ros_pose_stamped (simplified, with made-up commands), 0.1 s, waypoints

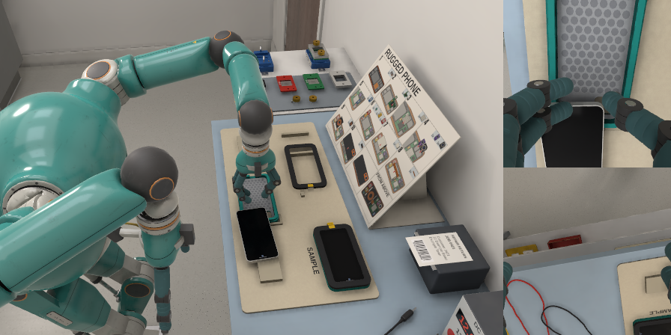R 343 -358 210, 0 0 -100, 0 100 0, 126, tips 0 -75 146, 12 74 147, -12 74 147. L 476 -2 57, 1 5 -100, 99 14 1, 25, tips 0 22 146, 12 -20 147, -12 -20 147. Base. Camera 482 -786 834, -2 75 -66, 100 1 -1
right_pose: {position: {x: 0.3428, y: -0.3582, z: 0.2098}, orientation: {x: 0.000, y: -1.000, z: 0.000, w: 0.000}}
right_gripper: {position: 0.1261}
right_thumb: {thumb_x: 0.0000, thumb_y: -0.0749, thumb_z: 0.1456}
right_index: {index_x: 0.0115, index_y: 0.0736, index_z: 0.1467}
right_middle: {middle_x: -0.0115, middle_y: 0.0736, middle_z: 0.1467}
left_pose: {position: {x: 0.4762, y: -0.0018, z: 0.0569}, orientation: {x: -0.655, y: -0.755, z: -0.020, w: 0.014}}
left_gripper: {position: 0.0246}
left_thumb: {thumb_x: 0.0000, thumb_y: 0.0217, thumb_z: 0.1459}
left_index: {index_x: 0.0115, index_y: -0.0198, index_z: 0.1469}
left_middle: {middle_x: -0.0115, middle_y: -0.0201, middle_z: 0.1467}
base: {forward: 0.0000, left: 0.0000, turn_left: 0.000}

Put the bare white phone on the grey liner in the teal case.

right_pose: {position: {x: 0.3427, y: -0.3583, z: 0.2097}, orientation: {x: 0.000, y: -1.000, z: 0.000, w: 0.000}}
left_pose: {position: {x: 0.4729, y: -0.0481, z: 0.0677}, orientation: {x: -0.659, y: -0.751, z: -0.021, w: 0.017}}
left_gripper: {position: 0.0870}
left_thumb: {thumb_x: 0.0000, thumb_y: 0.0531, thumb_z: 0.1459}
left_index: {index_x: 0.0115, index_y: -0.0521, index_z: 0.1470}
left_middle: {middle_x: -0.0115, middle_y: -0.0523, middle_z: 0.1468}
base: {forward: 0.0002, left: 0.0005, turn_left: 0.001}
